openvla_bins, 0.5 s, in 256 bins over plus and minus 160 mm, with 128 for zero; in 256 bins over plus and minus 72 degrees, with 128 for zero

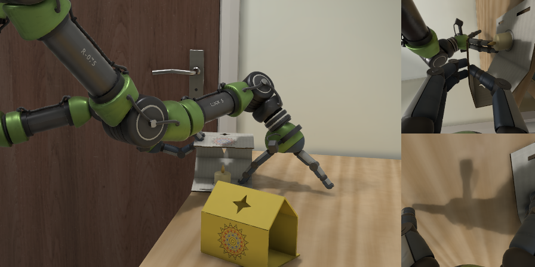R 198 126 1556, 5 98 20, -93 -3 37, 126, tips 0 -102 128, 12 103 128, -12 103 128. L -7 13 1587, 99 8 -14, -1 89 46, 0, tips 0 8 144, 12 -7 147, -12 -4 146. Base. Camera 465, 2 -98 -22

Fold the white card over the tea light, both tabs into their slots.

128 128 128 128 128 128 255 128 128 128 128 128 128 128 128 128 126 149 90 191 130 124 0 128 129 129 128 129 127 128 128 128 128 128 128
